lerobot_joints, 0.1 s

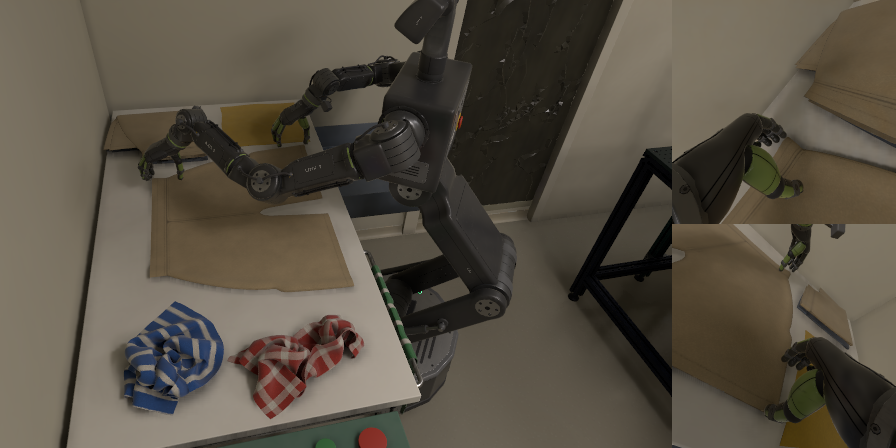R joints 49 47 -61 124 44 -71 36, 432 -111 838, 0 0 -100, 84 54 0, 70, tips 15 4 125, 21 89 126, 4 90 125, -12 90 122, -27 91 109. L joints 60 16 -41 58 21 -73 38, 694 206 839, 0 0 -100, -97 -24 -1, 70, tips 15 -5 125, 21 -89 126, 4 -90 125, -12 -90 121, -27 -91 109. Torso joints 366. Base. Camera -129 1203 1759, 21 -72 -66, -94 -34 6
{"right_j1.pos": 49.2, "right_j2.pos": 46.9, "right_j3.pos": -61.0, "right_j4.pos": 123.7, "right_j5.pos": 44.5, "right_j6.pos": -71.1, "right_j7.pos": 35.9, "right_grip.pos": 73, "right_thumb_x.pos": 15.1, "right_thumb_y.pos": 4.3, "right_thumb_z.pos": 124.5, "right_index_x.pos": 20.9, "right_index_y.pos": 89.2, "right_index_z.pos": 125.8, "right_middle_x.pos": 4.2, "right_middle_y.pos": 89.7, "right_middle_z.pos": 125.2, "right_ring_x.pos": -12.3, "right_ring_y.pos": 90.3, "right_ring_z.pos": 121.6, "right_little_x.pos": -27.2, "right_little_y.pos": 90.9, "right_little_z.pos": 108.6, "left_j1.pos": 60.3, "left_j2.pos": 16.4, "left_j3.pos": -41.4, "left_j4.pos": 57.7, "left_j5.pos": 21.4, "left_j6.pos": -72.7, "left_j7.pos": 38.2, "left_grip.pos": 73, "left_thumb_x.pos": 15.1, "left_thumb_y.pos": -4.7, "left_thumb_z.pos": 124.5, "left_index_x.pos": 20.9, "left_index_y.pos": -89.2, "left_index_z.pos": 125.8, "left_middle_x.pos": 4.2, "left_middle_y.pos": -89.7, "left_middle_z.pos": 125.2, "left_ring_x.pos": -12.3, "left_ring_y.pos": -90.2, "left_ring_z.pos": 121.5, "left_little_x.pos": -27.3, "left_little_y.pos": -90.9, "left_little_z.pos": 108.6, "t1.pos": 366.4, "forward.pos": 0.0, "left.pos": 0.0, "turn_left.pos": 0.0}

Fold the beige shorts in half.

{"right_j1.pos": 48.8, "right_j2.pos": 46.4, "right_j3.pos": -61.3, "right_j4.pos": 122.8, "right_j5.pos": 43.9, "right_j6.pos": -70.5, "right_j7.pos": 35.7, "right_grip.pos": 73, "right_thumb_x.pos": 15.2, "right_thumb_y.pos": 4.0, "right_thumb_z.pos": 124.5, "right_index_x.pos": 20.9, "right_index_y.pos": 89.0, "right_index_z.pos": 125.8, "right_middle_x.pos": 4.1, "right_middle_y.pos": 89.0, "right_middle_z.pos": 125.2, "right_ring_x.pos": -12.4, "right_ring_y.pos": 90.8, "right_ring_z.pos": 121.6, "right_little_x.pos": -27.3, "right_little_y.pos": 92.1, "right_little_z.pos": 108.5, "left_j1.pos": 60.0, "left_j2.pos": 16.4, "left_j3.pos": -41.4, "left_j4.pos": 57.2, "left_j5.pos": 21.2, "left_j6.pos": -72.0, "left_j7.pos": 38.1, "left_grip.pos": 73, "left_thumb_x.pos": 15.3, "left_thumb_y.pos": -5.1, "left_thumb_z.pos": 124.8, "left_index_x.pos": 20.9, "left_index_y.pos": -89.0, "left_index_z.pos": 125.8, "left_middle_x.pos": 4.1, "left_middle_y.pos": -89.9, "left_middle_z.pos": 125.2, "left_ring_x.pos": -12.3, "left_ring_y.pos": -90.8, "left_ring_z.pos": 121.5, "left_little_x.pos": -27.4, "left_little_y.pos": -92.0, "left_little_z.pos": 108.5, "t1.pos": 366.4, "forward.pos": -0.1, "left.pos": 0.0, "turn_left.pos": 0.0}
